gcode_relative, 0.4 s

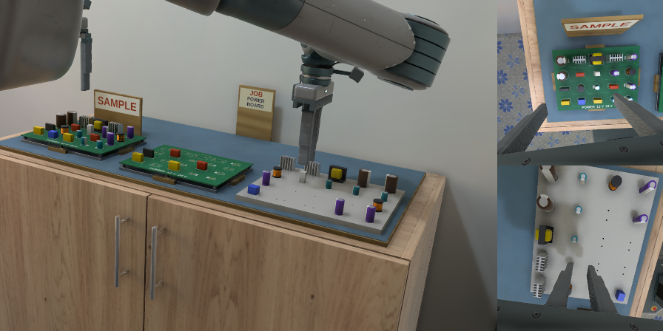R 598 -372 90, -1 0 -100, -100 9 1, 27. L 617 283 169, 0 0 -100, 0 -100 0, 128. Base. Camera -573 -622 446, 90 30 -31, 33 -94 8

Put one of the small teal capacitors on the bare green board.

T1 G91 G1 X8.2 Y-29.5 Z-37.4
T2 G91 G1 X0.0 Y-0.4 Z0.1
